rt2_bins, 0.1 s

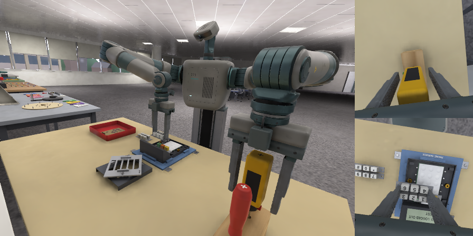R 474 -65 79, 0 -1 -100, 20 98 -1, 67. L 761 365 131, 0 0 -100, 25 97 0, 77. Base. Camera 1103 351 376, -85 -44 -27, -47 88 5

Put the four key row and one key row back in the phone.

0 128 135 123 128 128 128 141 128 128 128 128 128 128 102 128 128 128
